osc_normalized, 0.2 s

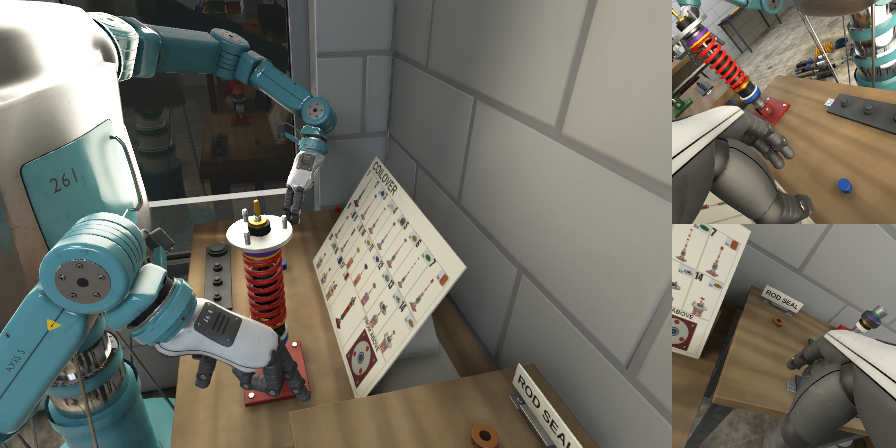R 439 -220 920, 0 14 -99, 100 -4 0, 72, tips 15 -12 123, 16 105 124, 6 44 74. L 380 307 847, -13 0 -99, 2 100 0, 42, tips 15 -19 124, 24 -76 125, 6 -75 125. Base. Camera 573 -535 1329, -10 85 -51, 99 12 0

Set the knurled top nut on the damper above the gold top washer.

[0.000, 0.000, 0.000, 0.000, 0.000, 0.000, -0.49, 0.000, 0.000, 0.000, 0.000, 0.000, 0.000, 0.000, 0.000, 0.000, -0.086, 0.272, -0.117, -0.007, -0.059, -0.088, 0.13, 0.000, 0.000, 0.000, 0.000, 0.000, 0.000, 0.000, 0.000, 0.000, 0.000, 0.000, 0.000]
